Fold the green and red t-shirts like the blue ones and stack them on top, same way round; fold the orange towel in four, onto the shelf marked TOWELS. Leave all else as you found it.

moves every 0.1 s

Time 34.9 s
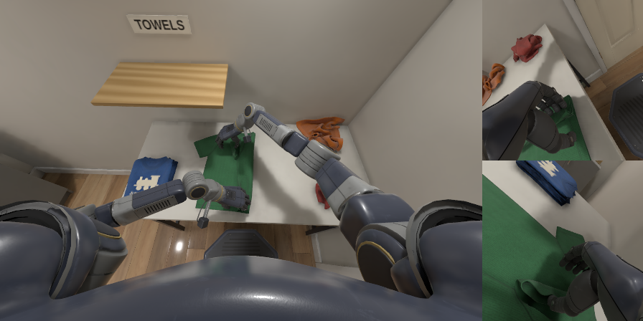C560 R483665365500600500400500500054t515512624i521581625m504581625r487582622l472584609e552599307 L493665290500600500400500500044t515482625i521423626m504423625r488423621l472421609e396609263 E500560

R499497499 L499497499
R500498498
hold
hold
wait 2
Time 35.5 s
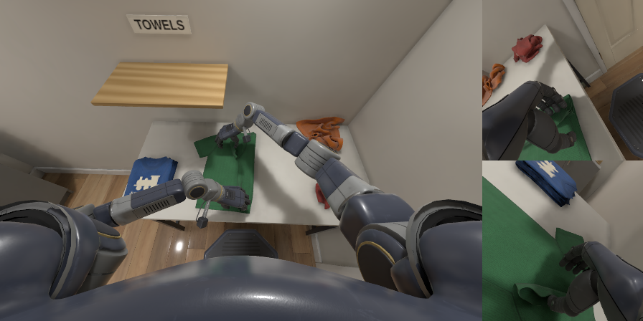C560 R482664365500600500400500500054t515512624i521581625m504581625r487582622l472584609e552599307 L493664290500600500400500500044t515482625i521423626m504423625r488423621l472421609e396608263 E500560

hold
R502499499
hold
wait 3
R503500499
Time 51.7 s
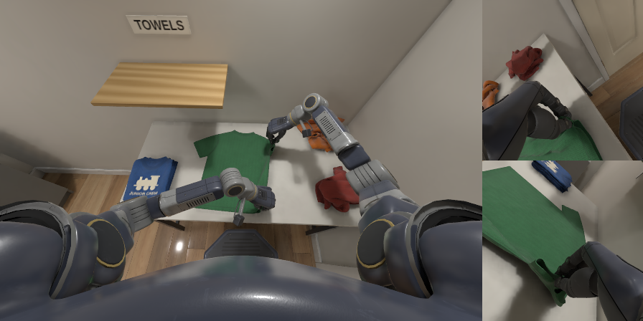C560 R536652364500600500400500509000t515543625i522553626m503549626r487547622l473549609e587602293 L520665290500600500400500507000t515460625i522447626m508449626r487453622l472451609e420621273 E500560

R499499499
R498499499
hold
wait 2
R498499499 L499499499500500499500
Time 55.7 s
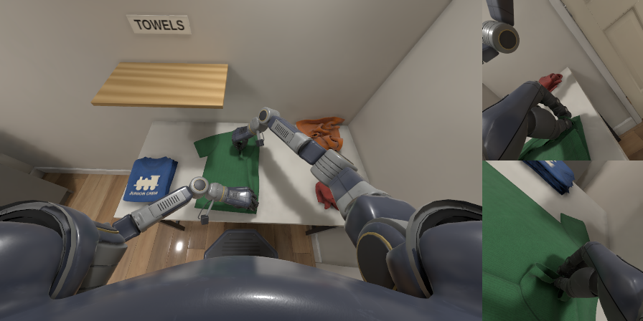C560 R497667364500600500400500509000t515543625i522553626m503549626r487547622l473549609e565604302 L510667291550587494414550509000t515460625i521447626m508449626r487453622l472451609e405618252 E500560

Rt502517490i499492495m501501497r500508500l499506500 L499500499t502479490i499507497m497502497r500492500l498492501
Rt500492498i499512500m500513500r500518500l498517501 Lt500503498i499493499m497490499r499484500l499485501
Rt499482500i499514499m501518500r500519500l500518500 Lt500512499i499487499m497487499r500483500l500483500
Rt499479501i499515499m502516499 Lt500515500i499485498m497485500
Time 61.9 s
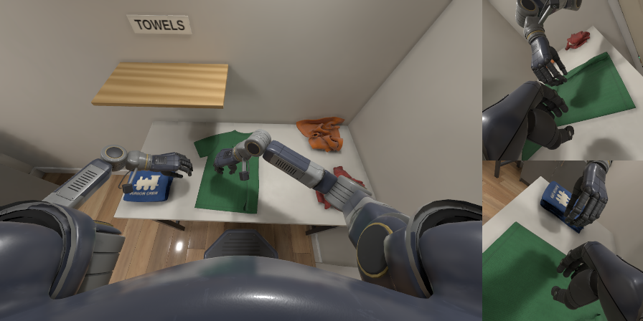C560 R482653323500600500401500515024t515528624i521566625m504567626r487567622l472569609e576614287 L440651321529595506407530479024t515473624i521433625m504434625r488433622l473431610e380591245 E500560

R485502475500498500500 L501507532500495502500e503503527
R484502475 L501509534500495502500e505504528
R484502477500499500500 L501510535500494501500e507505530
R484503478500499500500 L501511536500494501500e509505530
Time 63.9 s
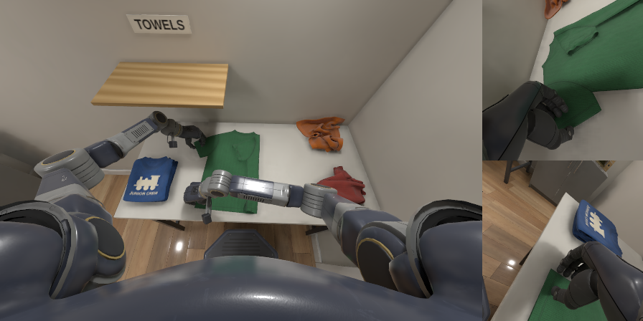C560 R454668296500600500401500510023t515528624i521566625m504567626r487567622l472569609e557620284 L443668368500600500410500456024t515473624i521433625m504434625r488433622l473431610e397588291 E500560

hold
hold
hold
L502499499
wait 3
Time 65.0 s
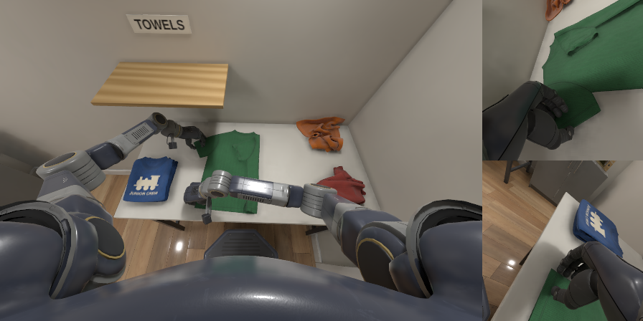C560 R454669295500600500401500510023t515528624i521566625m504567626r487567622l472569609e557620284 L443669368503600502410503456024t515473624i521433625m504434625r488433622l473431610e398589290 E500560

R501503499 L500503499501499497500
R501503499 L501502499501500497500e502502499
hold
hold
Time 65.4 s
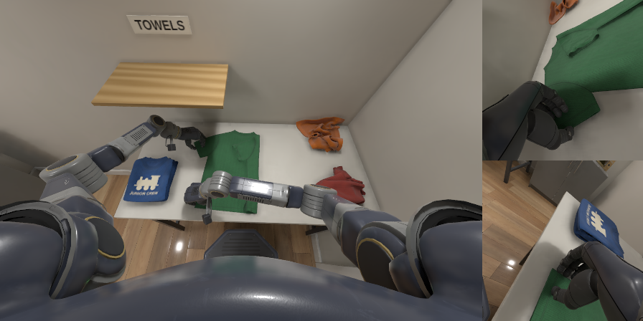C560 R454670296500600500401500511023t515528624i521566625m504567626r487567622l472569609e557620284 L443670368507600503411507456025t515473624i521433625m504434625r488433622l473431610e398591290 E500560

Rt500499500
hold
Rt500504500i500497500m500495500r500495500l500496500 Lt500496500i500503500m500504500r500504500l500505500
R503502499i500496500l500495500 L502502499i500504500m500505500r500505500
R504502499m500494500r500494500l500495500 L503502500t500495500i500504500m500505500r500505500l500506500
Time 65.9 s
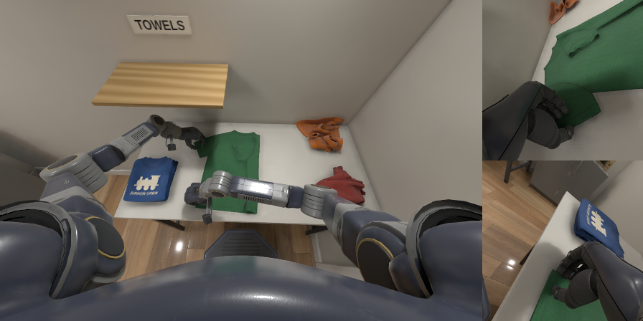C560 R455670296500600500401500511018t515530624i521564625m504562626r487563622l472565609e557620284 L443670369506600503411507456020t515472624i521436625m504437625r488437622l472435610e398591290 E500560

R504502499t500505500i500496500m500494500r500494500l500495500 L504502501t500495500i500504500m500505500r500505500l500506500
R504502499i500496500m500494500r500494500l500495500 L505502501t500495500i500504500m500505500r500505500l500506500
R505502499t500504500i500496500m500494499r500494500l501495500 L505502500t500495500i500504500m500505500r500505500l500506500
R505502499t500504500i500496500m500494499r500494500l501495500 L505502500t500495500i500505500m500506500r500505500l500506500
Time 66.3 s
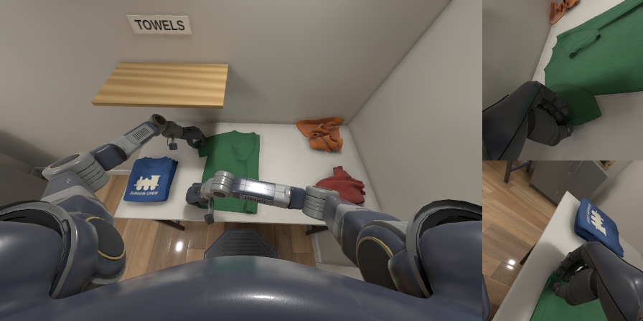C560 R456670296500600500401500511007t515535624i521559625m504556625r487556622l472559609e559621283 L445670369506600503411507456011t515468625i521441625m504443626r488443622l472442610e399591291 E500560

R504502499t500504500i500496500m500495500r500494500l500495500 L504502500t500494500i500505500m500506500r500505500l500506500
R504502499t500504500i500496500m500495500r500494500l500495500 L504502500t500494500i500505500m500506500r500505500l500506500
Rt500504500i500495500m500495500r500494500l500495500 Lt500494500i500505500m500506500r500506500l500506499
Rt500504500i500495500m500495500l500495500 Lt500493500i500505500m500506500r500506500
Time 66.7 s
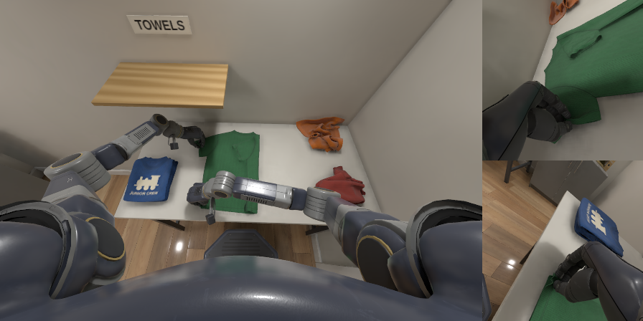C560 R457670296500600500401500511000t515538625i521556626m504551626r487549622l472553609e559621283 L445670370507600503411507456000t515463625i521446626m504450626r488449622l472450609e399591291 E500560

Rt500505500i500494500m500495500l500495500 Lt500492499i500505499
Ri500493499 Lt500490499i500506499
Rt500502499i500492498m500498499 Lt501487496i500506498m500504498
Rt501519493i499488495m501493496 Lt503471487i499514494m501509495
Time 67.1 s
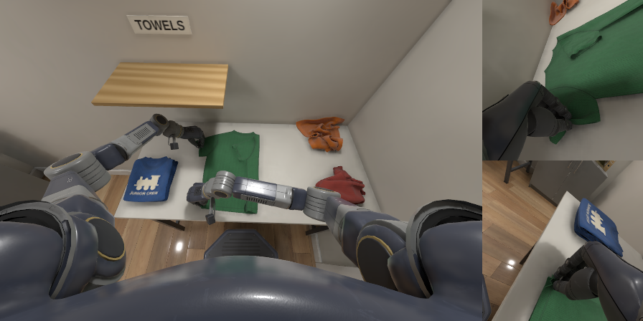C560 R457670296500600500401500510000t515537625i522552626m504550627r487548622l472549609e559621283 L446670370507600503411507456000t515462626i521448626m504451627r488453622l472451609e399591291 E500560

Rt504535483i497481491m501488493 Lt506457476i497523489m502513492
Rt506546473i497476487m501485491 Lt506453472i497525487m502514491
Lm502513492
hold
Lt506455473m502512493
Rt507544474
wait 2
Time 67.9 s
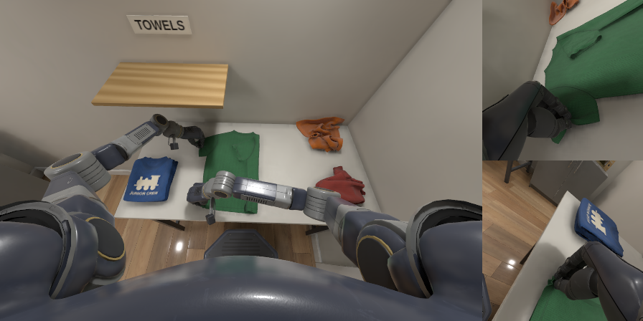C560 R457670296500600500401500510000t514540625i521552626m505549626r487547622l472549609e559621283 L446670370507600503411507456000t515460625i521448626m504453625r488453622l472451609e399591291 E500560

R501501499 L501500499
R502500499500500501500 L502498498501500499500
R502498499500500502500 L503495498502501497500
R503495499500500502500 L504491498502502495500
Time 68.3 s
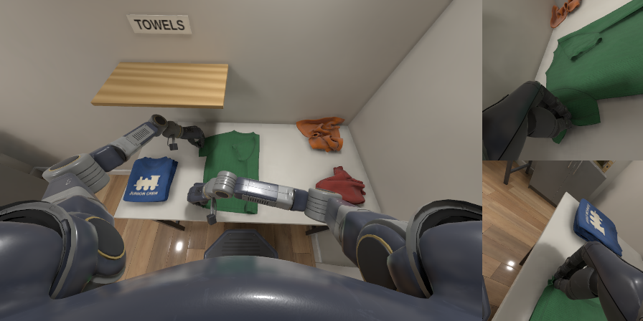C560 R457669295498600500401498510000t514542624i521553626m505549626r487547622l472549609e560622281 L446668369510599505410511457000t515460625i521448626m504453625r488453622l472451609e399592290 E500560

R504493498500500503500 L507488497503503494500
R505492498501500504500i497474487m501486492 L509487497503503493500
R506492498501500504500 L510487497503503493500
R506493499500500503500 L511488497503503493500
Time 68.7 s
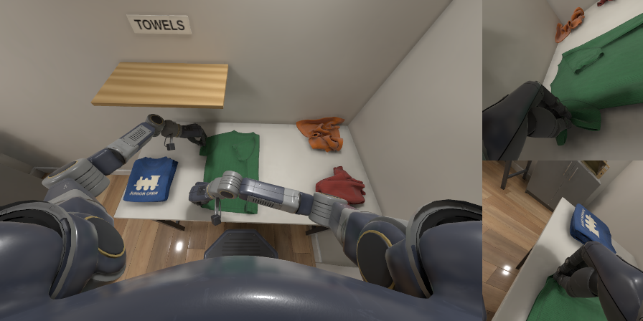C560 R459666295493600501401493511000t513551621i522550625m503549627r487547622l472549609e564623278 L450663369520598508410522462000t515460625i521448626m504453625r488453622l472451609e398594287 E500560

R507494499500500503500t507533478 L513489497503503494500
R508494498500500504500t507528481 L514490497502503495500
R509494498501500505500e512501491 L517489497501504495500e502499503
R510494498501500505500t507527482e513501491 L520488497501504496500
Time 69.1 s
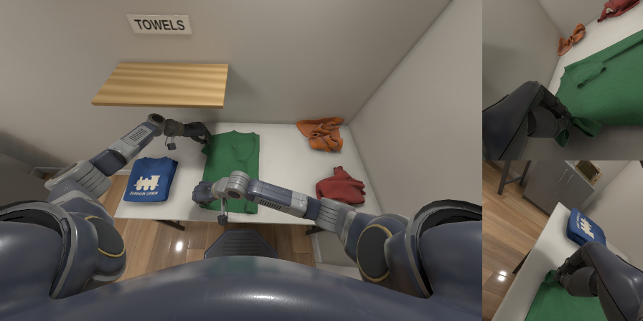C560 R462663295487599502401487510000t513555619i522549625m503547625r487547622l472549609e568624274 L457659368528595510410530467000t515460625i521448626m504453625r488453622l472451609e398595287 E500560

R511494498500500504500e513501489 L523488497502503496500
R511494498500500505500 L525489497502503496500
R511495498501500505500 L525491497501503496500
R511497498501500504500t502490504i499500500m501501499r500502500l500501500 L525493497501503496500
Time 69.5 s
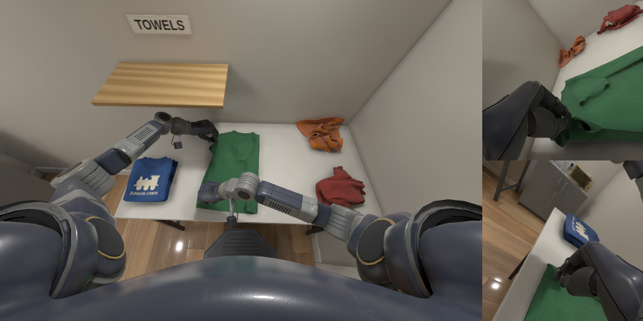C560 R466661294480598503403480511000t513555620i522549625m503547626r487547622l472549609e574624269 L468654367534593510411536472000t515460625i521448626m504453625r488453622l472451609e400596288 E500560

R511498498501500504500t501490503i500501500m501503499r500503500l500504500 L525496496501503497500
R511499498500500505500m500503499 L524498496501503498500
R510500498500499505500t500499499i500495498m500499499 L525499497501503500500e509499510
R510501498501499505500 L526501497500503502500e510496513
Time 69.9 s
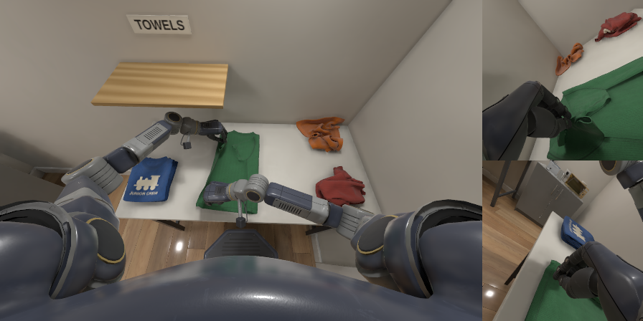C560 R470661294473596503404473510000t514552620i523551625m503549625r487550622l472553609e581621268 L478654366536593510410537476000t515460625i521448626m504453626r488453622l472451609e404597291 E500560

R510501497501500505500t499493501i500499500m500500501 L526503497500503502500e512497513
R510502497500500506500m500501500e516491499 L525505496500503502500
R510502498500500506500m500501500e516490502 L525505497500503503500
R510503498500500505500t498495501i501500500 L524506497499503503500
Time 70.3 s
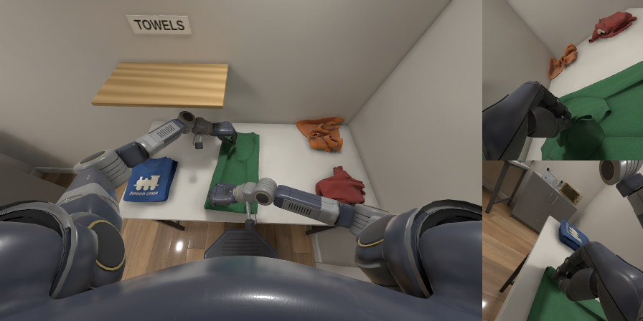C560 R474662293465593504407464510000t514550619i523550625m503549625r487550622l472553609e589618267 L489656365533594507408534481000t515460625i521448626m504453626r488453622l472451609e409596296 E500560

R508503498501500505500t498495501 L523506497499503503500
R508503498501500505500i501501501 L522506497500503503500
R507504498500500505500t497495501 L520507498500503504500
R508505499500500504500t497495501e510483519 L518508498500503505500
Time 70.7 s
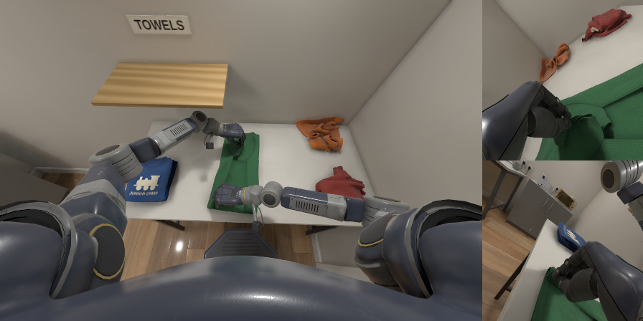C560 R477663293458591504410458510000t514549619i524550626m503548625r487550622l472553609e595612272 L498660364528596505405528485000t515460625i521448626m504453626r488453622l472451609e416595301 E500560

R508507499501500503500t497495501e507495499 L517508498499503506500
R507507499501500504500t497495501i501502501e503508477 L516509497499503506500
R504505498500500505500e499513471 L514509497500503505500
R503503497500500504500t497495501e497511475 L511508497500502504500
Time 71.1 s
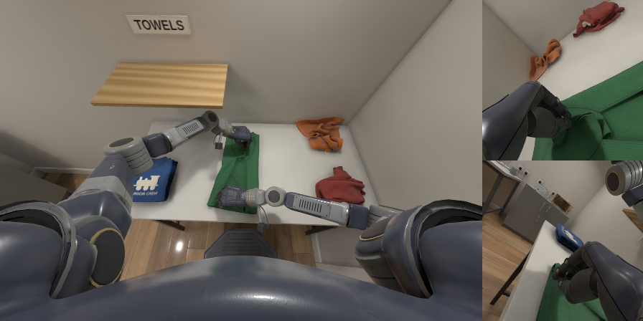C560 R479666293452588505413452510000t514548618i525551626m503548625r487550622l472553609e596613266 L504664364520598502403520489000t515460625i521448626m504453626r488453622l472451609e423593305 E500560

R502503498501500503500e497508482 L507506498500502503500
Ri500501500e497506489 L504504499500501502500
hold
L500500499500500501500
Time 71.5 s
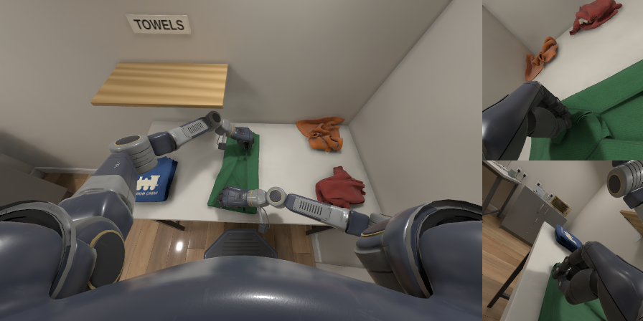C560 R480666293451587506414450509000t514548618i525552626m503548625r487550622l472553609e596615260 L506666364518598502402518489000t515460625i521448626m504453626r488453622l472451609e426593307 E500560

R500500499
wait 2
Ri500499500
R499500499
R499501499t496496502i499499500 L499500499
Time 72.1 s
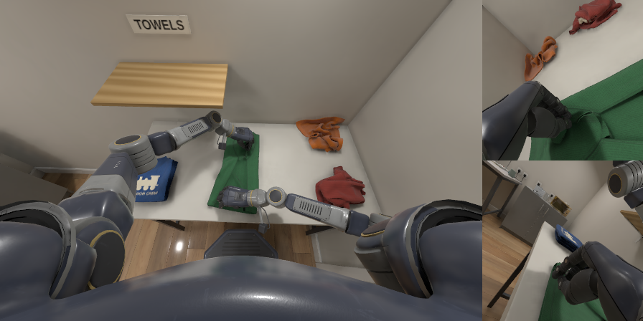C560 R480666293451587506414450509000t514548618i526552626m503548625r487550622l472553609e596615260 L506666364517599502402517490000t515460625i521448626m504453626r488453622l472451609e426593307 E500560

Rm500501501
L499499499
hold
Rt496497501
Ri499498499
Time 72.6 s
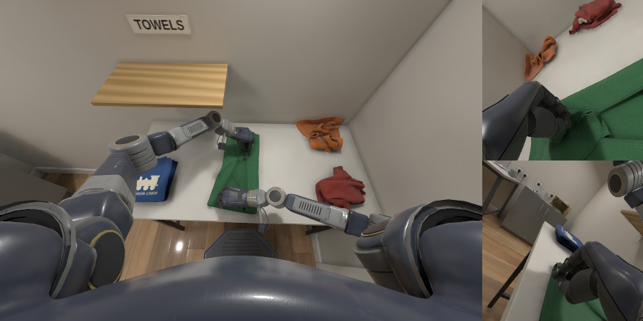C560 R479667293451587506414450509000t514547619i525552626m503548625r487550622l472553609e595615260 L506666364517599502402517490000t515460625i521448626m504453626r488453622l472451609e426593307 E500560

Rt496496501i500498499m500502500r500501500
R500499500t496488502i500505501m499509501r500508500l499507501
R500498501t496476503i502516503m499521503r500514500l499517501
R499497502500500499500t496469502i500524502m500524501r500524500l500523500
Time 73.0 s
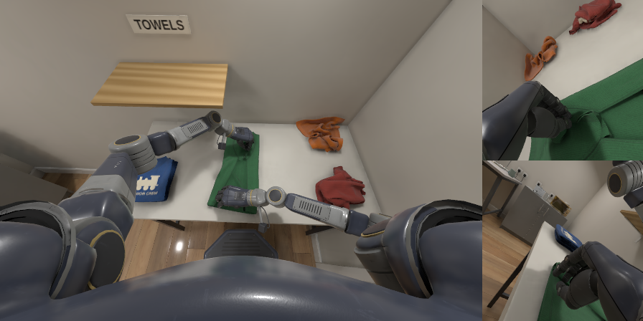C560 R479666294451587506414451509013t511532621i526561628m502561627r487560622l471564611e595615261 L506666364517599502402517490000t515460625i521448626m504453626r488453622l472451609e426593307 E500560

R499496502500500498500t499477501i499517500m501514499r501518500
R499495504500500498500t501488501i499515500m501511499r501513499l501511499e503491520
R499494505499500498500t502496502i498505499e502490521
R499494504500500498500t502500501i498502499
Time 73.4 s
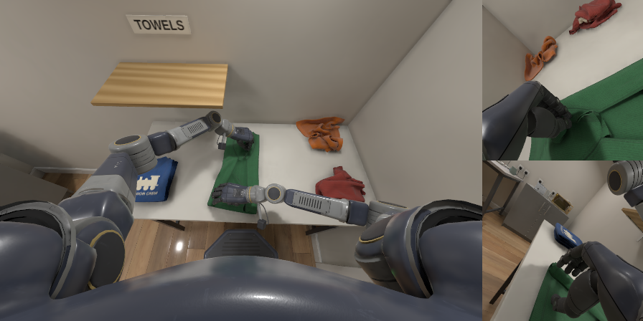C560 R479665296454589505412453509046t512515623i524577628m503576626r488577621l472578610e596612268 L506666364517599502402517490000t515460625i521448626m504453626r488453622l472451609e426593307 E500560

R498494504500500498500t502501501i498499498
R498495504500500498500
R498495504500500498500i499500499
R499495503500500498500t501501501
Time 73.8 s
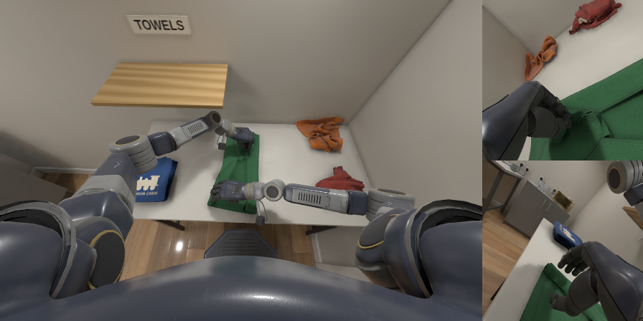C560 R479663298457590504411456509044t513516623i522576626m503576626r488577621l472579610e597608276 L506666363517599502402517490000t515460625i521448626m504453626r488453622l472451609e426593307 E500560

R499495503500500498500e499492514
R499496502e499494510
R499497501t501500500m501500499
Rt501500500
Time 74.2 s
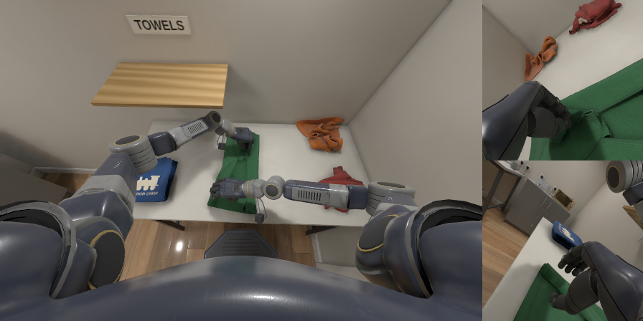C560 R479661299458591504410457509044t514517624i522576626m504576625r488577621l472579610e596605280 L506666363517599502402517490000t515460625i521448626m504453626r488453622l472451609e426593307 E500560

hold
hold
L497497499500500499500
L494494500501499498500
L488490500501498496500
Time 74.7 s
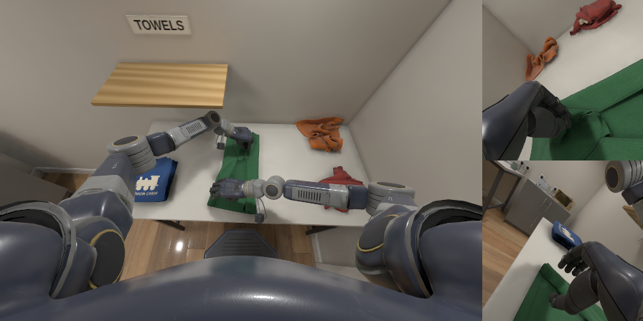C560 R478661299458590504410457509044t515517624i522576626m504576625r488577621l472579610e596605280 L504665364518598502402519489000t515460625i521448626m504453626r488453622l472451609e424593306 E500560

L482486501501498494500
L477484501501498492500e478502489
L474484501501497492500
L473486501501496492500
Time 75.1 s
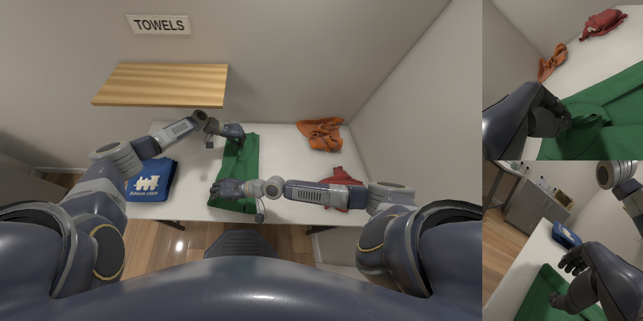C560 R479661299458590504410457509044t515517624i522576626m504576625r488577621l472579610e596606280 L496659365528596505405529486000t515460625i521448626m504453626r488453622l472451609e415594301 E500560

L473488501501496493500
L472490501501496494500
L471491502501495495500
L471492502501494496500e484502486
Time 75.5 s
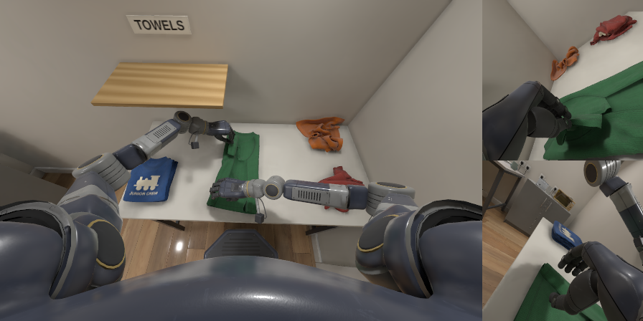C560 R479661299458590504410457509044t515517624i522576626m504576625r488577621l472579610e596606280 L484654366537592509410538480000t515460625i521448626m504453626r488453622l472451609e407597293 E500560

L470493501500495496500e485500487
L472495501500495497500e489502488
L477497501501496497500e492503489
L484498500501497498500
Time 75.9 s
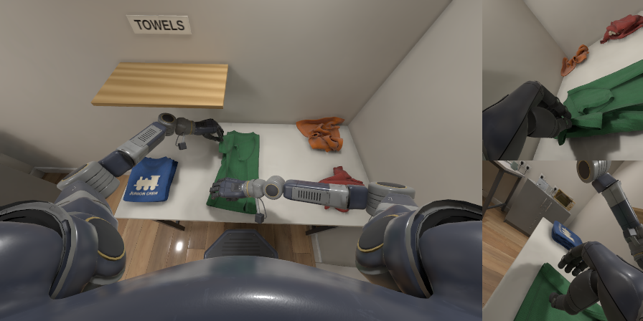C560 R479661299458591504410457509044t515517624i522576626m504576625r488577621l472579610e597606280 L473652367540591512413542474000t515460625i521448626m504453626r488453622l472451609e401598287 E500560

L490499500
L496499500
L499500500500500500500
hold
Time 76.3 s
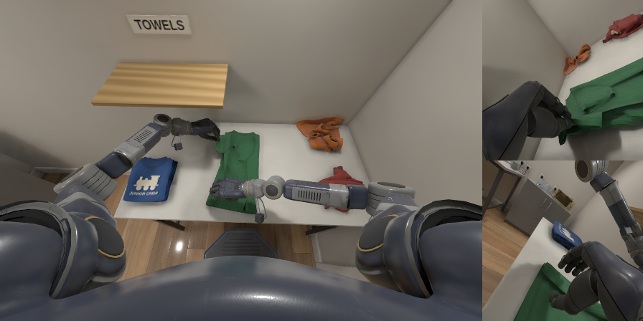C560 R479661299458591504410457509044t515517624i522576626m504576625r488577621l472579610e597605280 L469652367541590513414544473000t515460625i521448626m504453626r488453622l472451609e400598286 E500560

hold
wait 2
L499496499500500499500
L498493499501500497500
L497490500502500496500
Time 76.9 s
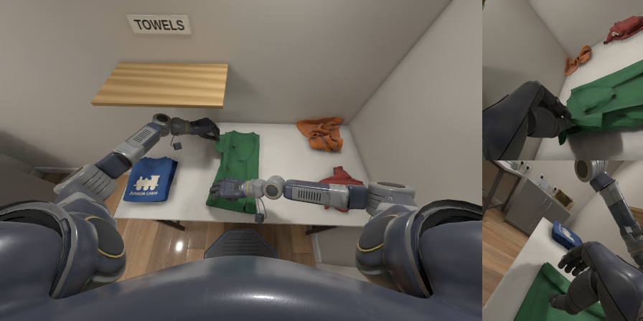C560 R479661299458591504410457509044t515517624i522576626m504576625r488577621l472579610e597605280 L469650367543589514415545473000t515460625i521448626m504453626r488453622l472451609e400599285 E500560

L497487500502500495500
L496485500502500494500
L496485500502500494500
L496486500502500494500
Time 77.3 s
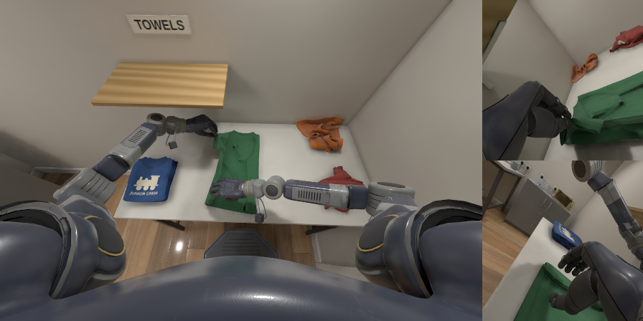C560 R479661299458591504410458509044t515517624i522576626m504576625r488577621l472579610e597605280 L467645368550585517419553474000t515460625i521448626m504453626r488453622l472451609e400600283 E500560

L497486500501500495500
L497489500501500496500
L498492500501500497500
hold
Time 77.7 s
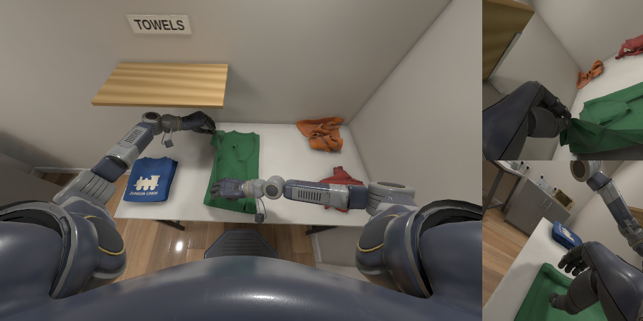C560 R479661299458591504410458509044t515517624i522576626m504576625r488577621l472579610e597605280 L466640368556581518423559475000t515460625i521448626m504453626r488453622l472451609e400601282 E500560

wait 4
L501499499
hold
hold
hold
R498499499500500498500
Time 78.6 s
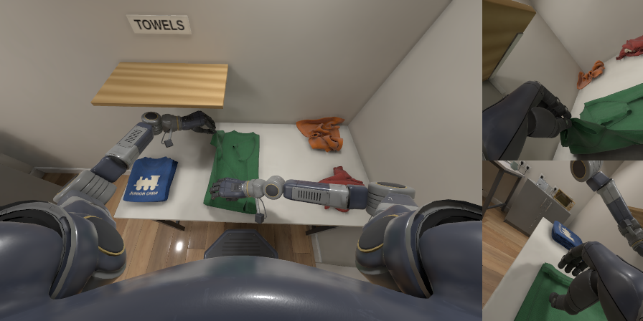C560 R479661299458591504410458509044t515517624i522576626m504576625r488577621l472579610e597605280 L466640368556581518423559475000t515460625i521448626m504453626r488453622l472451609e400601282 E500560

R495499499500500497500
R490498499499500495500
R488499501499501493500e483518494
R487499503499502491500e479518495 Le499497502
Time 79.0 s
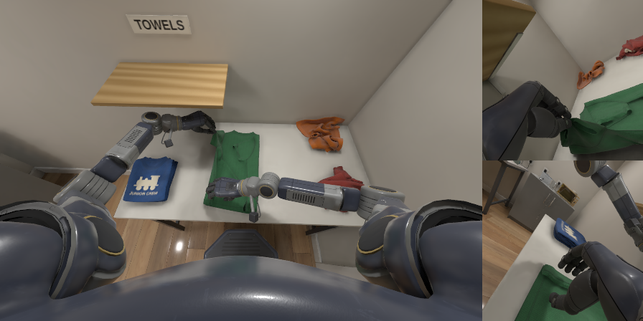C560 R475661299465593504407464510044t515517624i522576626m504576625r488577621l472579610e592610278 L466640368556581518423559475000t515460625i521448626m504453626r488453622l472451609e400601282 E500560

R487500503499502490500
R486500503499501490500
R486500502499501490500
R487501502499502490500 L501499499
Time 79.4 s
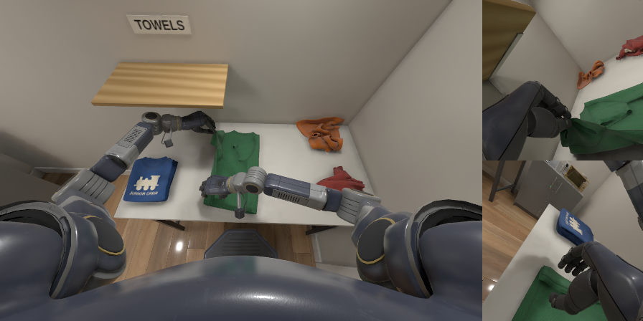C560 R470662301479598502403479513044t515517624i522576626m504576625r488577621l472579610e581617279 L466640368556581518423559475000t515460625i521448626m504453626r488453622l472451609e399600283 E500560

R487503502499502490500
R488510502499502491500
R489516501499502492500
R493515500500502495500
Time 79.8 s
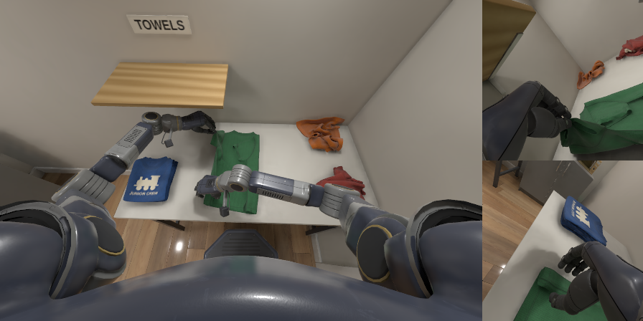C560 R465666302494600500401494516044t515517624i522576626m504576625r488577621l472579610e570618284 L466640368556581518423559475000t515460625i521448626m504453626r488453622l472451609e399600283 E500560

R496510500500502497500
hold
hold
hold
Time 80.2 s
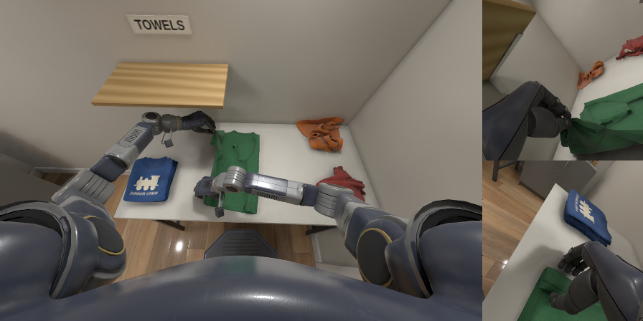C560 R464669302497600500402497518044t515517624i522576626m504576625r488577621l472579610e568619284 L466640368556581518423559475000t515460625i521448626m504453626r488453622l472451609e399600283 E500560

R501500499
hold
Ri499498499
Rt500505500i499494499m500496500r500496500l501496500
R500499499
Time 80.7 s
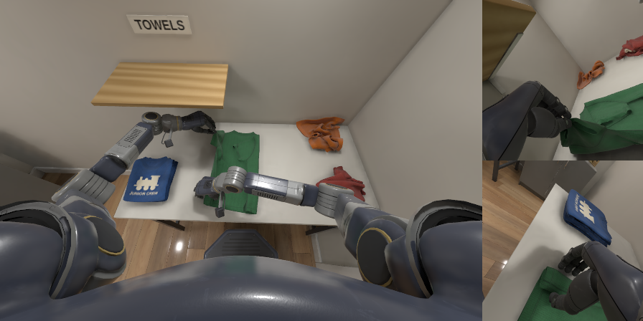C560 R464669302497600500402497518043t515517624i521575625m504576625r488577621l472579610e568619284 L466640368556581518423559475000t515460625i521448626m504453626r488453622l472451609e399600283 E500560

R499499499i500496500m500496500r500496500l500496500
R499499500t500504500i500497500m500496500r500496500l500497500
R499500500i500497500m500496500r500496500l500496500
Rt500504500i500497500m500496500r500496500l500496500
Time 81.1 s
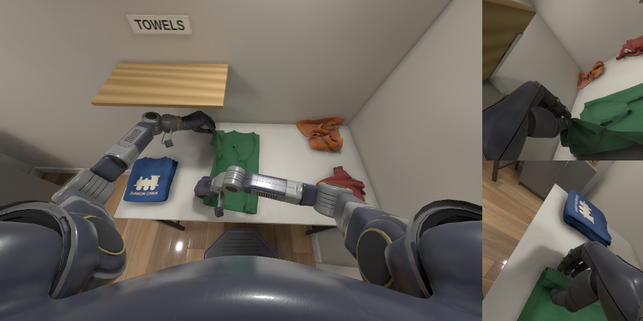C560 R463669302497600500402497518031t515523624i521569625m504570625r488571621l473573610e567619284 L466640368556581518423559475000t515460625i521448626m504453626r488453622l472451609e399600283 E500560

R499499499t500504500i500497500m500496500r500496500l500496500
Rt500504500i500497500m500496500r500496500l500495500
Rt500504500i500497500m500496500r500496500l500495500
R499500500t500504500i500497500m500496500r500496500l500494500
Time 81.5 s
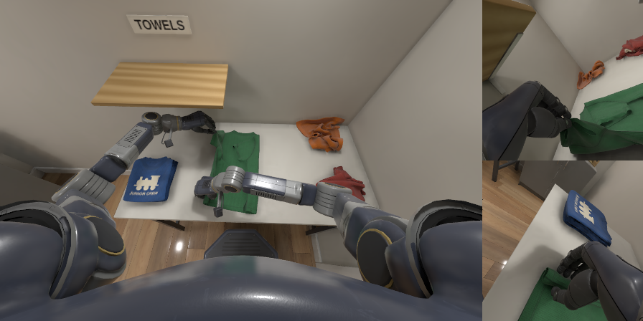C560 R462669302497600500402497518022t515527624i521565625m504565625r488566621l472567610e567618285 L466640368556581518423559475000t515460625i521448626m504453626r488453622l472451609e399600283 E500560

Rt500504500i500497500m500496500r500496500l500494500
R499499499t500504500i500497500m500496500r500496500l500494500
R499499499t500504500i500497500m499496500r500496500l500494500
Rt500504500i500496500m499496500r500496500l500494500
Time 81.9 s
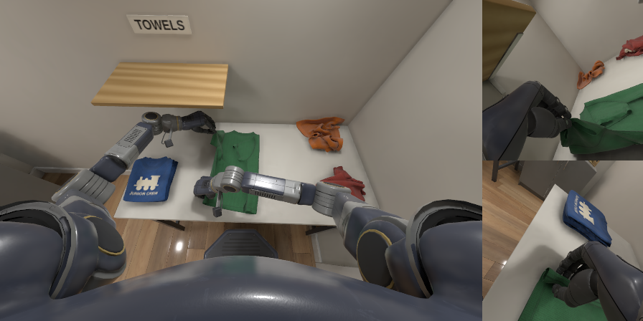C560 R462669302497600500402497518014t515532624i521562625m504560625r488561621l472560610e566618285 L466640368556581518423559475000t515460625i521448626m504453626r488453622l472451609e399600283 E500560

Rt500504500m500496500r500496500l500494500
R500499499t500504500i500496500m500495500r500496500l500494500
Rt500505500i500496500m500495500r500496500l500494500
Rt500505500i500496500m500495500r500496500l501495499
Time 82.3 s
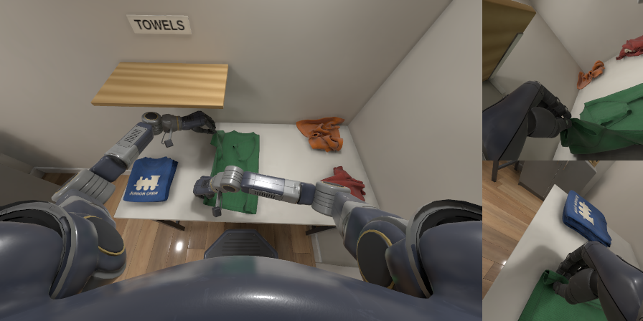C560 R461669302497600500402496518004t515536624i521557625m504555625r488556621l472553610e566618285 L466640368556581518423559475000t515460625i521448626m504453626r488453622l472451609e399600283 E500560

Rt500505500i500496500m500495500r500496500
R501500499t500505500i500495500m500495500r500496500
Rt500507500i500495500m500494500r500496500l500499500
Rt500508499i500494499m500494499r500496500
